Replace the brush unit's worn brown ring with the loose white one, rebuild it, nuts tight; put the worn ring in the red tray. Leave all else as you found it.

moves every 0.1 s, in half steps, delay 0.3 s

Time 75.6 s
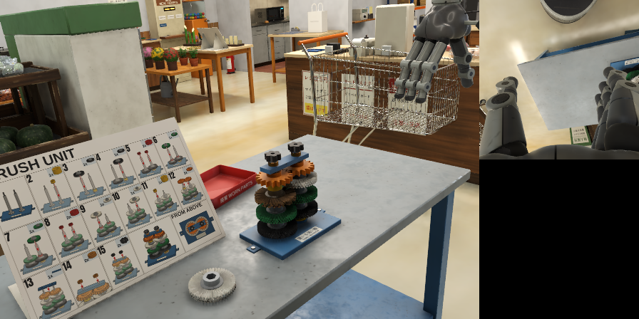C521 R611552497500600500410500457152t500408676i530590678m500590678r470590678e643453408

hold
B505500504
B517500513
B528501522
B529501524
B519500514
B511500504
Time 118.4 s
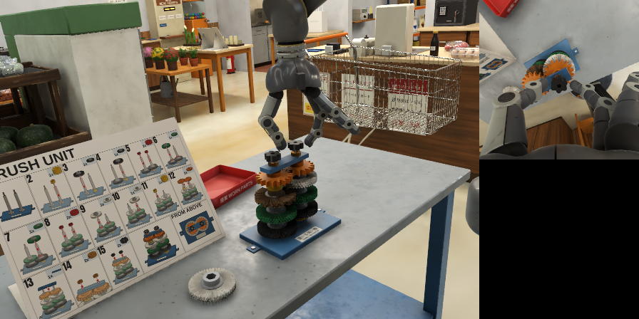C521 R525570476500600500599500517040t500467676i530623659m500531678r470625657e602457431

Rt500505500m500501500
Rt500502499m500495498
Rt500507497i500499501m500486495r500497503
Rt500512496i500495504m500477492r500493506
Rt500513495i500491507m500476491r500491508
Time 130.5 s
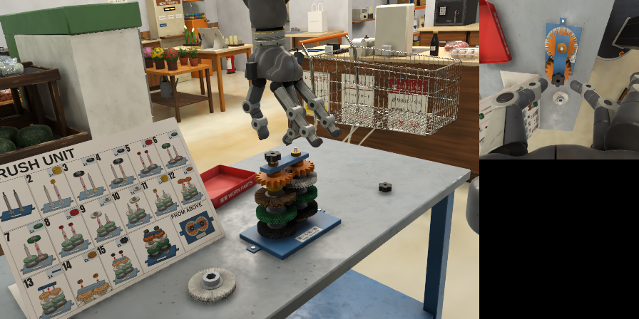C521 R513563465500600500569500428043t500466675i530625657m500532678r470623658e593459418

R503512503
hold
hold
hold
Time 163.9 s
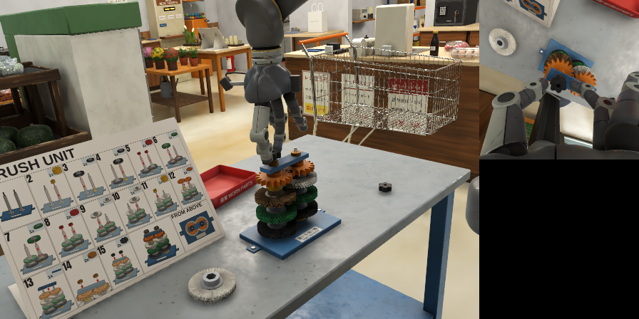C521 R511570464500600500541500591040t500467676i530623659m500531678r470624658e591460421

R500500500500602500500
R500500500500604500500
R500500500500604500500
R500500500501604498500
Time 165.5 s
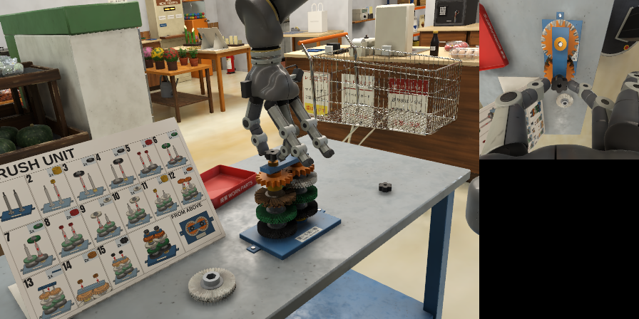C521 R511570464500600500564500423030t500472676i530622659m500526678r470623658e585463410

Rt500513495i500494505m500477492r500494505
Ri500492506r500493506
Rt500513496i500494505r500494504
R502498501500498500500i500496503r500495503
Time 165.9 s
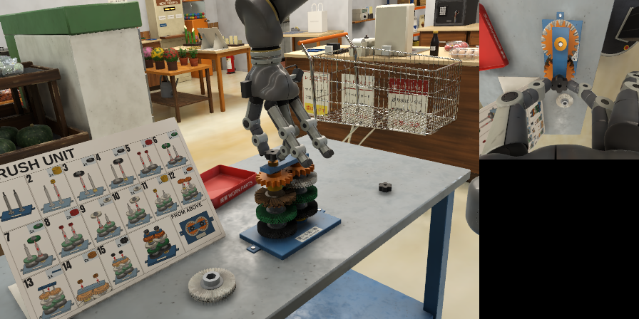C521 R511570464500600500564500423028t500474675i530620661m500525678r470620661e585463410

R502498501500462500500i500498501r500496503
R500498500500418500500i500498501r500493504
R500498500500398500500
R502498501499396502500i500496502r500497502
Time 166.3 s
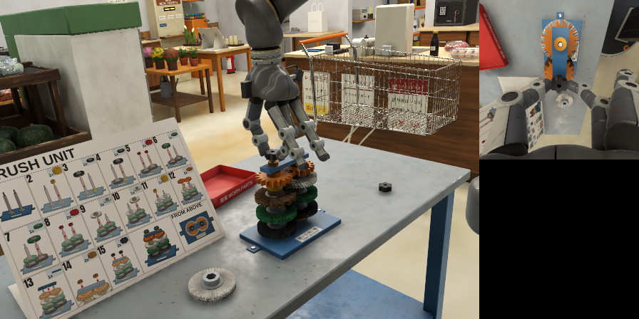C521 R512570464500600500565500424026t500474675i530610669m500524677r470610668e585463410

R502498501499396502500i500495503r500496502
R502498501500396500500
R502498501500396500500i500495503r500497501
R500498500500396500500r500497501
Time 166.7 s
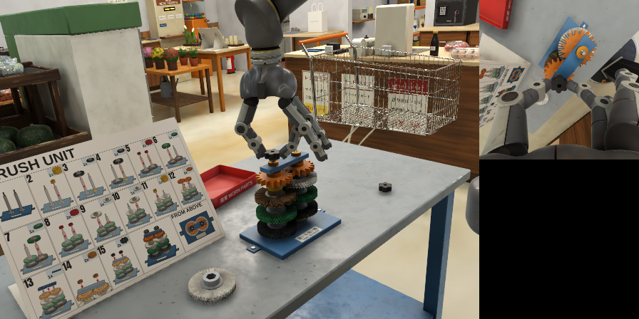C521 R511570464500600500599500483026t500474675i530607670m500524677r470604672e587461415

R502498501500398500500r500496502
R502498501500398500500
R502498501499396502500t500514495r500496502
R502498501500396500500
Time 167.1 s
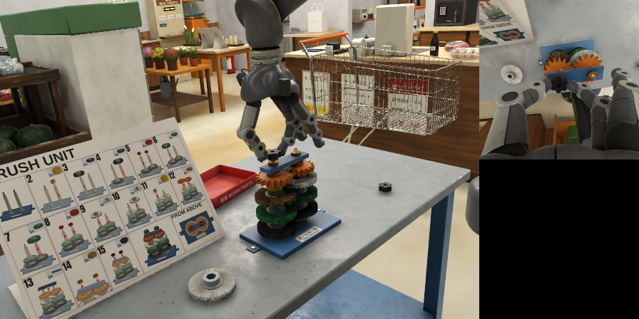C521 R511570464500600500580500559026t500474675i530602674m500523677r470601674e589460419

R502498501500398500500
R502498501500398500500
R502498501500400500500
R502498501500400500500
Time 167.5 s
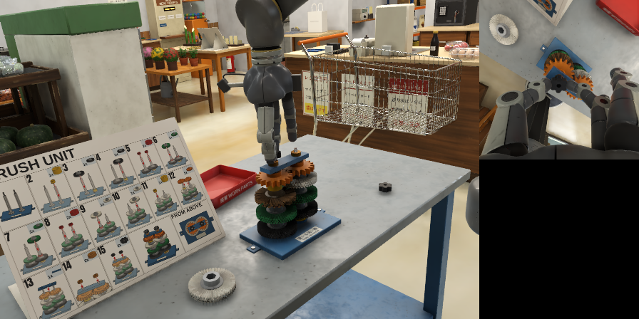C521 R511570464500600500524500597026t500474675i530601674m500523677r470597676e592460423

R502498501498400499500e501502508
R502498501498402499500
R502498501500402500500
R502498501500402500500
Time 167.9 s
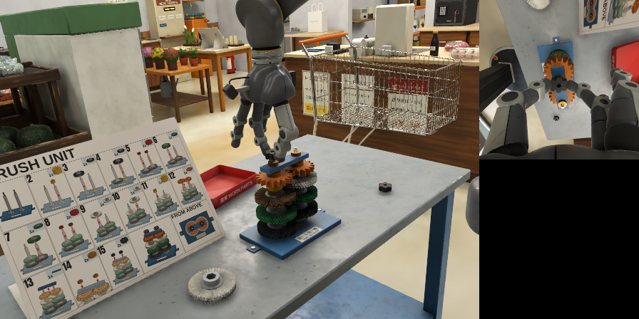C521 R511570464500600500440499580026t500474675i530601674m500523677r470596676e593460426

R500498503500402500500
R500498503500400500500
R500498503500402500500
R500498503500402500500
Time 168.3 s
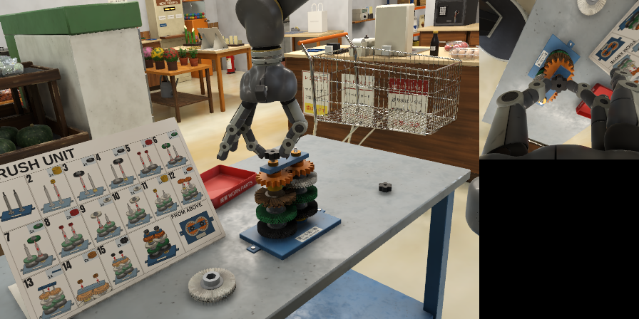C521 R511570463500600500401500517026t500474675i530601674m500523677r470596676e594460428

R502498501500400500500
R502500501500400500500
R500500500500406500500
R500498500501440498500
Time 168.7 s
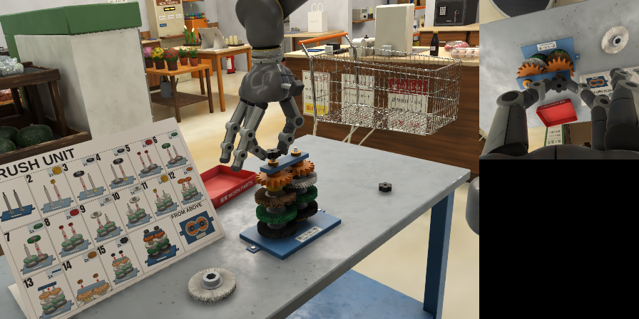C521 R511570464500600500417500444026t500474675i530601674m500523677r470596676e596460432

hold
R500498500500498500500
hold
hold
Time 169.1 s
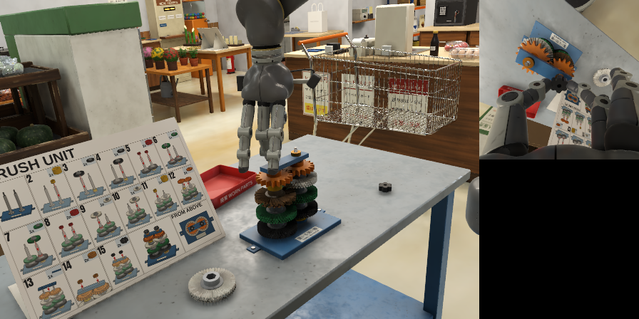C521 R512570464500600500467500405026t500474675i530601674m500524677r470596676e597460434

R505474509500508500500
R514450521500520500500
R532456549500546500500
R548478578500574500500
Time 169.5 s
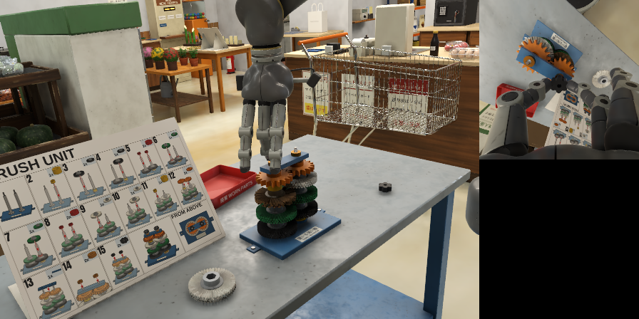C521 R512569464500600500469500405026t500474675i530601674m500524677r470596676e597460434

R557498591498590499500
R565508592498596499500
R569526583500600500500
R572544569502600501500
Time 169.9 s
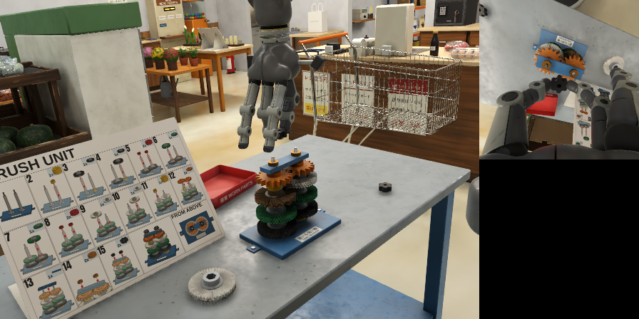C521 R518561474500600500438500421026t500474675i530601674m500524677r470596676e601458434

R575562551501598498500
R576574536501598498500e497502503
R577582529500596500500e493504505
R575584525502594501500
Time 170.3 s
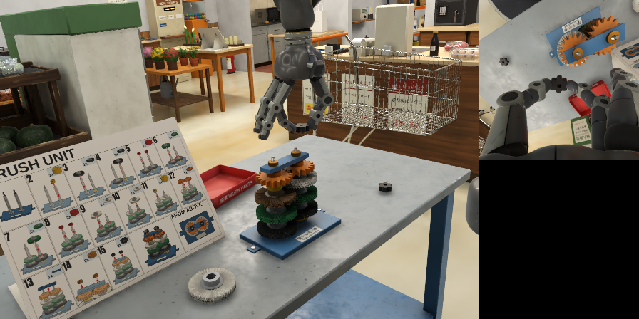C521 R531566491500600500403500476026t500474675i530601674m500524677r470596676e604458437

R575584525503592500500
R573584524500592500500
R568584522500586500500
R562586519500576500500
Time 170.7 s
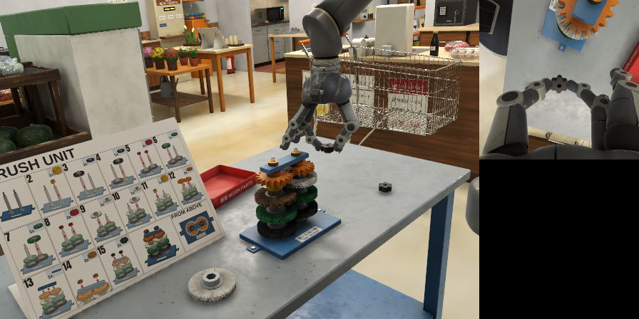C521 R549585500500600500417500556026t500474675i530601674m500524677r470596676e602459439

R541584513503550500500
R519576505503524500500
R506556502502508501500
R503536500
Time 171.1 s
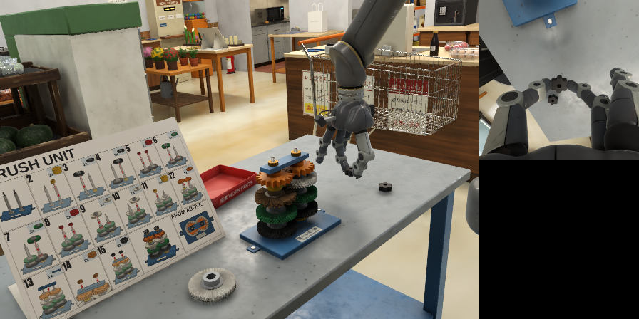C521 R564604505500600499469501595026t500474675i530601674m500524677r470596676e597463445

R501516498
hold
R498500499500500500500
hold
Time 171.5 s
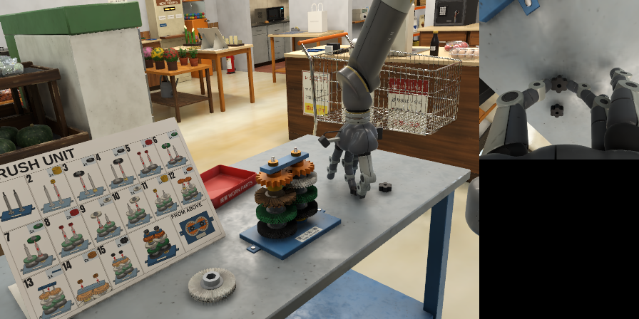C521 R567616506500600500480500598026t500474675i530601674m500524677r470596676e592469452

Rt500510497m500484495r500499500
Rt500503499m500495499
Rt500499500m500501500r500501500
Rt500498500m500502500r500501500
Rt500497500m500503500
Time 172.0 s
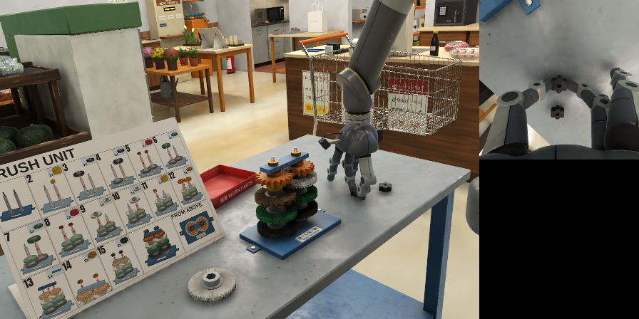C521 R567617506500600500480500598026t500474675i530601674m500524678r470595676e592469452

Rt500496500m500504500
Rt500492500i500512493m500507500r500514492
Ri500514491r500517490
Ri500513491r500516490
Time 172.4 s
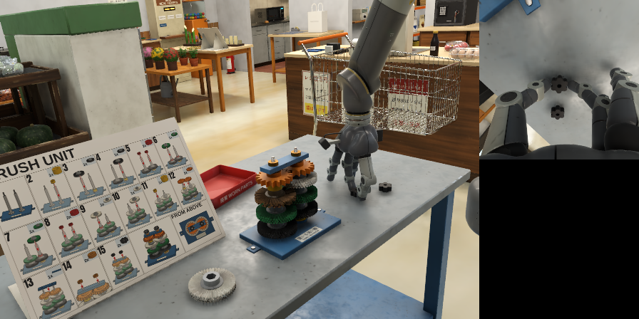C521 R567617506500600500480500598032t500472675i530601674m500527678r470596676e592469452

Ri500509493r500516489
Ri500510492r500513490
Ri500509492
R500494500i500507494r500504496
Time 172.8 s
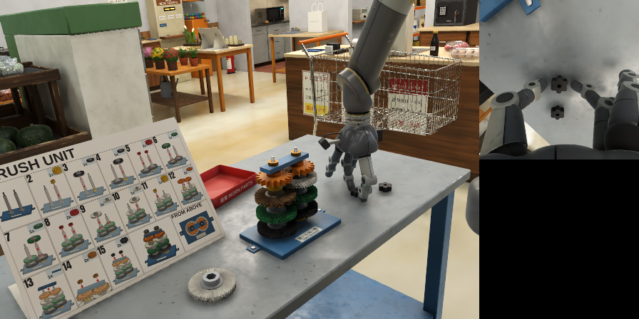C521 R567617506500600500480500598045t500465675i530614666m500533678r470612667e592469452

R498468499r500504496
R495438496500498500500
R480416484500492500500
R460408470500486500500
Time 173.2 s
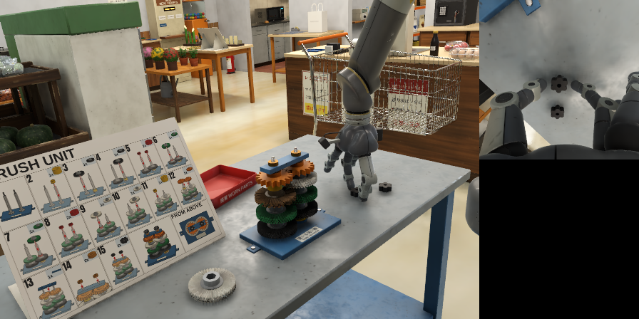C521 R567617506500600500480500598046t500464675i530623658m500533678r470621661e592469452

R442406458498482499500
R432408450500478497500
R430410450500476497500
R428410449498476499500
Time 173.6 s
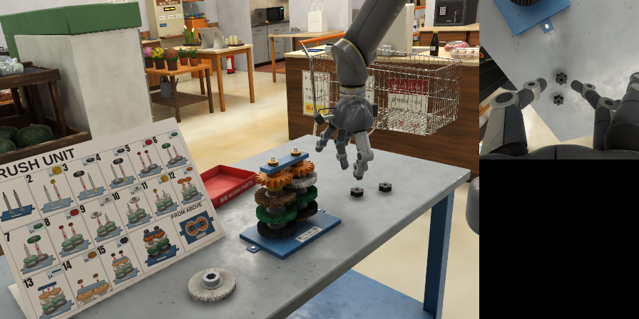C521 R562600502499600501475499597046t500464675i530625657m500533678r470621661e599461441

R428410449497476500500
R428412446498476499500
R422422441498474499500
R414440438498474499500
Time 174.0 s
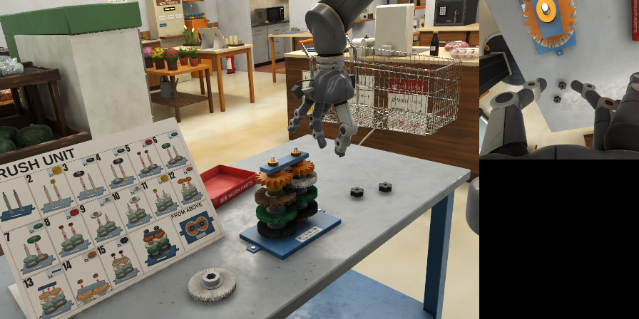C521 R547580491500600501458499591046t500464675i530625657m500533678r470621661e605456431

R410478437498476499500
R417516440498480499500
R446552461499488502500
R477574484e462516502
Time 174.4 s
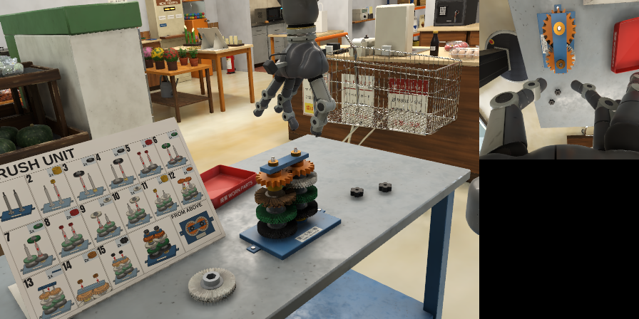C521 R531563479500600501442499581046t500464675i530625657m500533678r470621661e605455426

R495568496
R500546500
R502522501
hold
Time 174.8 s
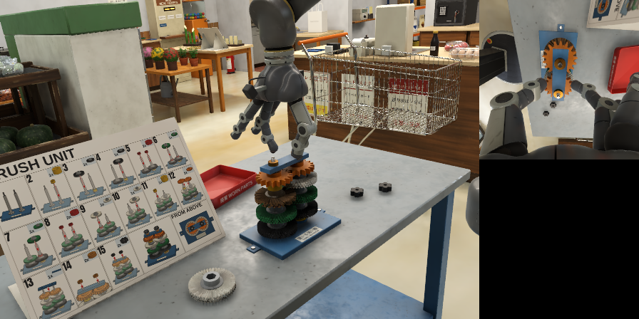C521 R518574470500600500434500575046t500464675i530625657m500533678r470621661e596459427

R503502500
hold
Rt500503500m500496500r500504496
R500500500500498500500t500511500m500488500
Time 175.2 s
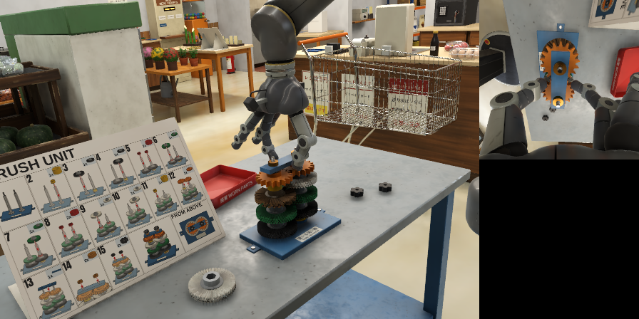C521 R518578470500600500434500575046t500464675i530625657m500533678r470621661e593460427

hold
Rt500511500m500490500
Rt500504501m500499500
Rt500501499i500499501m500495498r500504496
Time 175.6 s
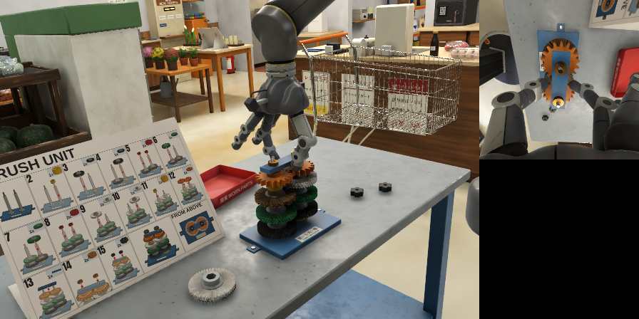C521 R518578469500600500434500575034t500469675i530625657m500527678r470620661e593460427

Rt500506497i500494505m500487495r500501499
Rt500511495i500493506m500478491r500497502
Rt500513496i500493506m500478492r500494504
R500498500t500513496i500492506r500494505
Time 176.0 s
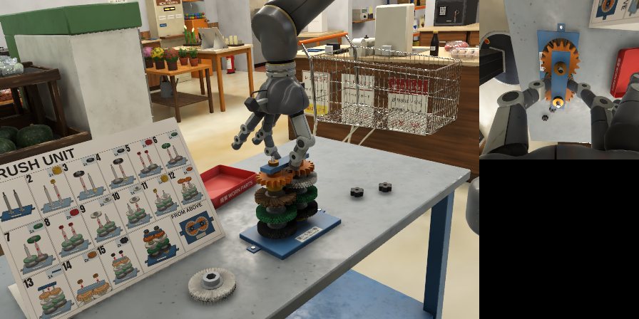C521 R518578469500600500434500575027t500474676i530625657m500524678r470620661e593460427

R500494500i500492506r500497502
R500478500i500492506r500499501
R502460501i500492505
R502450501i500492505r500497502
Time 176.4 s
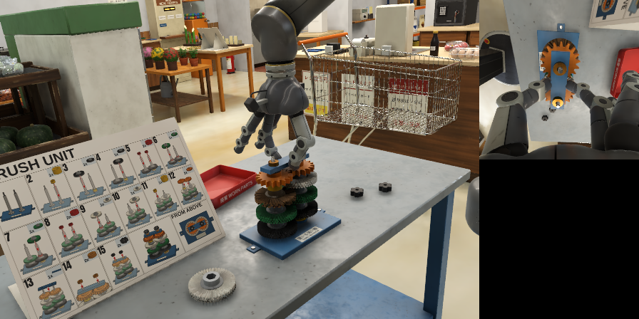C521 R518578469500600500434500575024t500474675i530615665m500522678r470610669e593460427

R503446503500502500500
R517448511500504500500i500493504r500499501
R536454522500506500500r500499501
R559472538498512499500
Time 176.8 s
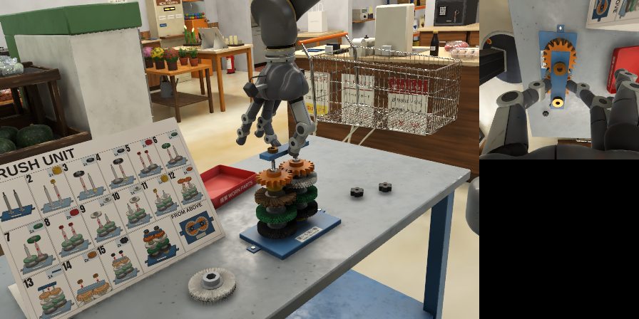C521 R518569470499600500434500575024t500474675i530606671m500522678r470608670e596458426

R574490548498516499500i500497501r500499500
R581504553501516498500
R582512551501518498500i500498501
R579526549498518499500i500496501r500496502
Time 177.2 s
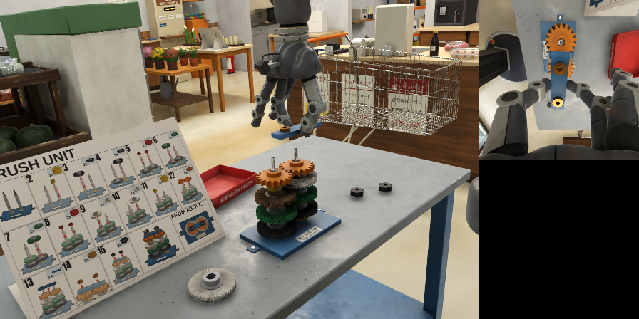C521 R526562474499600500438500578024t500474675i530600674m500522678r470607671e604456425

R573540550498518499500r500494503
R567552544500518500500
R564560539501518498500r500495503
R559566535501518498500r500495502
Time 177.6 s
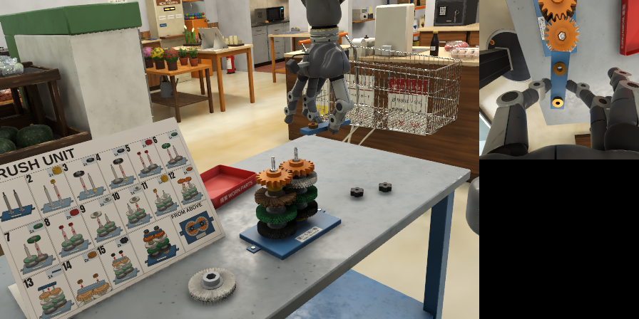C521 R546566487500600499450500587024t500474675i530596676m500522678r470605672e610454426

R555570537502516501500
R555570537502516501500
R558570537500516500500r500498501
R556570536501516498500
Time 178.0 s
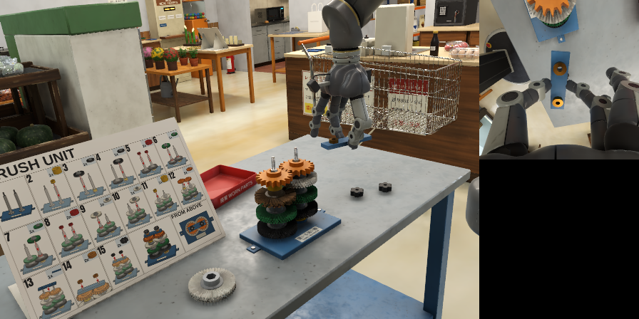C521 R559580496500600500463500593024t500474675i530594676m500522678r470598675e609455431

R553572533503516500500
R543574527502514501500
R529574518500508500500
R514562509500504500500
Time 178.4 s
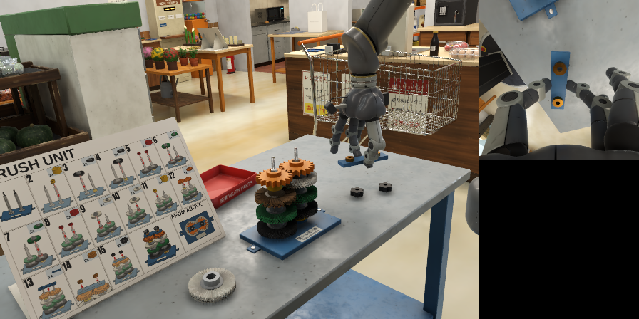C521 R571596504500600500474501597024t500474675i530594676m500522678r470595676e604458439

R504544501
R501528498
R500520500
R500510500
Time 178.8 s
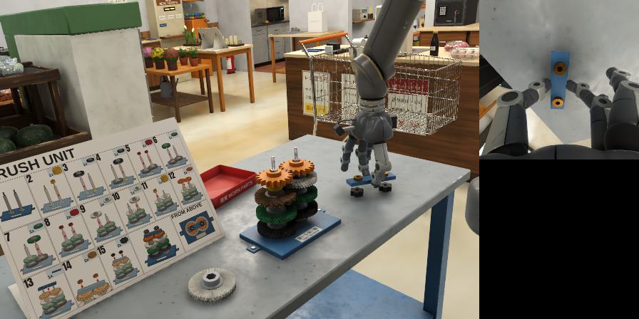C521 R577611508500600499480501598024t500474675i530594676m500522678r470595676e599465449

hold
hold
hold
R500500500t500507498m500489497
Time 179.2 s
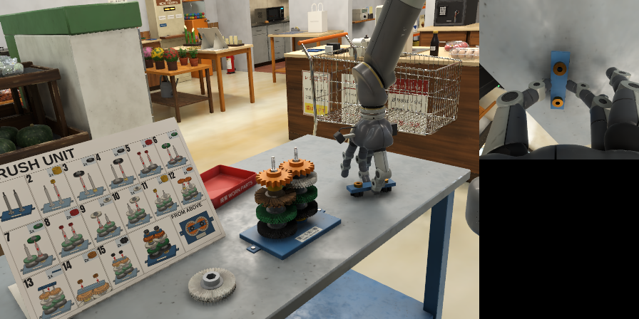C521 R577615508500600499480501598024t500474675i530594676m500522678r470595676e597467452

Rt500501500m500499500
Rt500498500m500501500
Rt500497500m500503500
Rt500496500m500503500
Rt500492500i500509496m500509500r500508496
Rt500484500i500516492m500517500r500517491
Rt500477500i500521488m500523500r500519489
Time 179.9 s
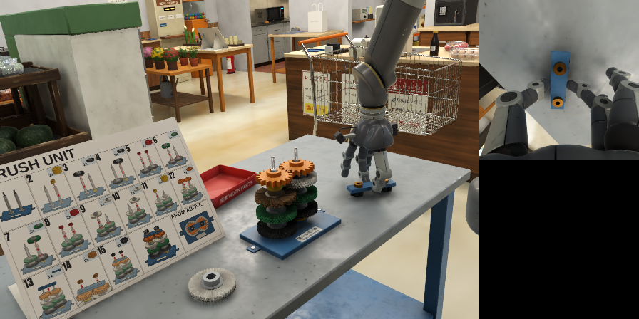C521 R577615508500600500480500598030t500472675i530594676m500524678r470595676e597466452

Rt500478500i500519487m500523500r500516489
Ri500514490r500513490
Ri500509493r500510492
Ri500505496r500507494
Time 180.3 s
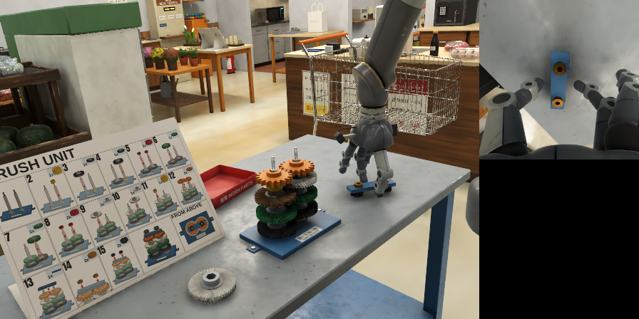C521 R577615508500600500480500598065t500455676i530612667m500543678r470611667e597467452

Ri500503498r500504497
hold
Rr500501499
hold
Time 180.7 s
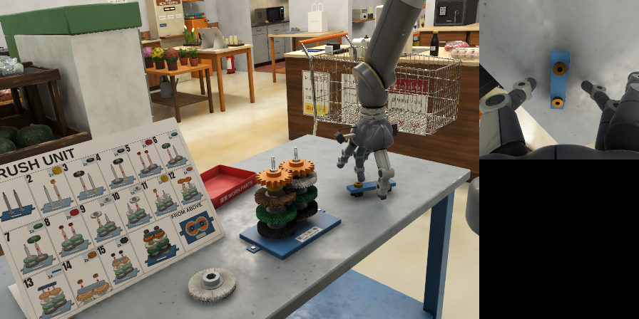C521 R577615508500600500480500598087t500444676i530623658m500554678r470623658e597467452

R500486500i500502498
R500462500i500502498e507482472
R495442496
R486434491500498500500
